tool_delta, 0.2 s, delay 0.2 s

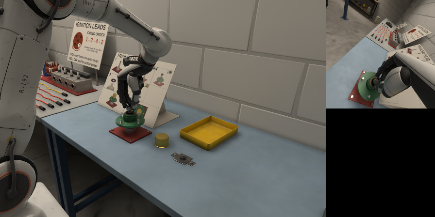R -125 362 899, 0 100 -1, -67 0 74, 16, tips 21 46 176, 34 86 178, 9 81 177, -14 60 80, -31 60 72. Camera 492, 1 39 92, 100 -2 0

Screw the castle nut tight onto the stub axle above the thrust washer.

R500499506500500500485t501509498i499494498m500498499r500500500l501500500
